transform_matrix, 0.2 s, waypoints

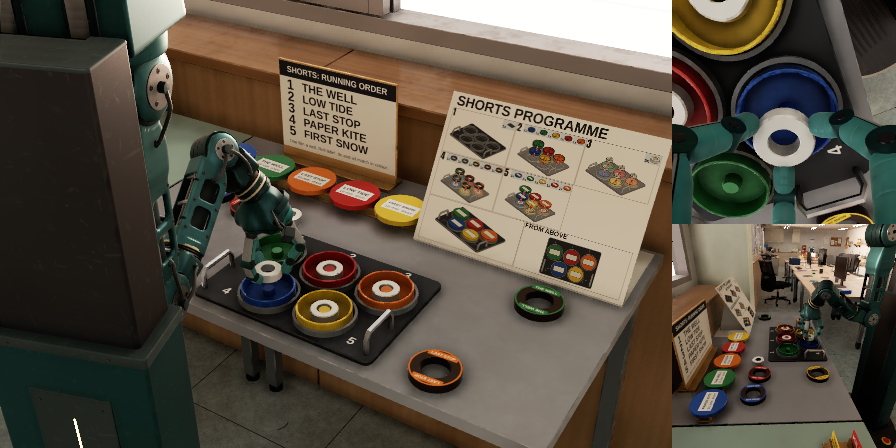R 321 -86 68, 1 0 -100, -28 96 0, 44, tips 0 -31 152, 26 15 152, -26 15 152. Base. Camera -874 -559 954, 81 24 -53, 26 -96 -2
matrix: -0.959 -0.284 0.010 0.321 -0.284 0.959 0.002 -0.086 -0.010 -0.001 -1.000 0.068; gripper: 0.044; thumb: 0.000 -0.031 0.152; index: 0.026 0.015 0.152; middle: -0.026 0.015 0.152
base: 0.000 0.000 0.000

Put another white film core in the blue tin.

matrix: -0.959 -0.283 0.004 0.316 -0.283 0.959 0.004 -0.085 -0.005 0.002 -1.000 0.068; gripper: 0.030; thumb: 0.000 -0.022 0.149; index: 0.013 0.008 0.147; middle: -0.013 0.007 0.147
